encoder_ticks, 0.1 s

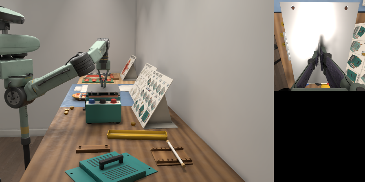R joints -9 116 -76 92 -63 102 -11, 466 426 187, 0 0 -100, 88 47 0, 6. Torso joints 618. Base. Camera 1209 -1003 473, -34 92 -20, 94 35 2
1948,3370,1184,3092,1333,3206,1918,6,618,0,0,2048

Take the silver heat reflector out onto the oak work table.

1963,3383,1201,3067,1343,3231,1892,0,619,0,0,2048
